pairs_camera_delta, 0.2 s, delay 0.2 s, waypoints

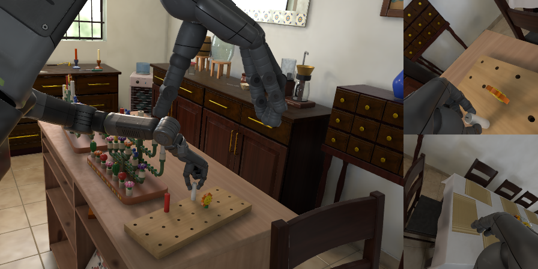R 15 -28 391, -9 94 33, 98 2 19, 96, tips 15 -12 123, 21 106 124, 4 106 125, -13 107 122, -28 104 102. L -24 173 1176, -9 94 34, -92 5 -38, 6, tips 15 -31 124, 15 -60 126, 6 -43 74, -10 -40 66, -21 -39 60. Base. Camera 637, 8 -94 -34

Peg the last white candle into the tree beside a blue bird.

R: position x=+0 y=+0 z=+0 rotation rx=+0.2 ry=+0.1 rz=-0.1 | L: position x=-4 y=-49 z=-8 rotation rx=-0.2 ry=+0.2 rz=-0.5 grip=-6 thumb thumb_x=+2 thumb_y=-11 thumb_z=-3 index index_x=+2 index_y=+10 index_z=-4 middle middle_x=+0 middle_y=+0 middle_z=-3 ring ring_x=+0 ring_y=+0 ring_z=-3 little little_x=+1 little_y=+0 little_z=-3 | base forward=+0 left=+0 turn_left=+0.0
